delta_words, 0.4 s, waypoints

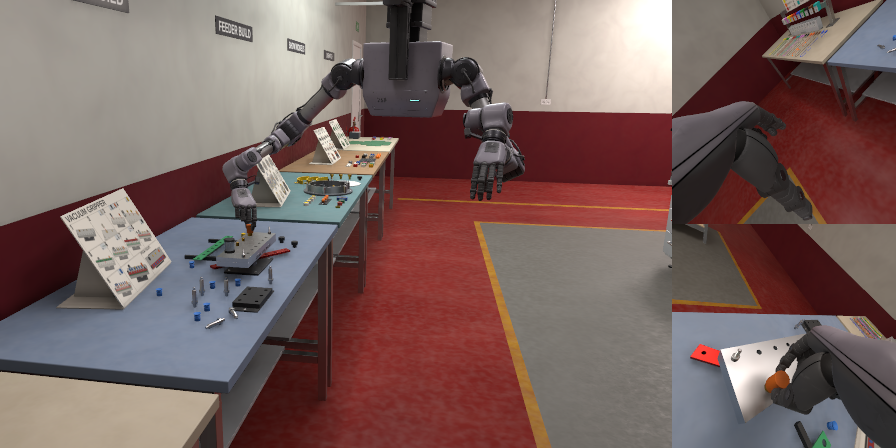R -308 499 1960, 0 100 -1, 44 -1 -90, 9, tips 14 29 124, 22 63 125, 5 43 73, -11 40 65, -27 38 58. L 397 280 1500, 0 100 0, 41 0 91, 96, tips 15 12 123, 26 -105 124, 5 -106 125, -16 -106 122, -40 -102 103. Base. Camera 615, 0 24 97, 100 -1 0

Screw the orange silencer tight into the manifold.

R up 1 near 1 cw 4 close 9t505536483i497466483m500500496r500500496l500500497 L right 0i500500500m500500500 B500500500
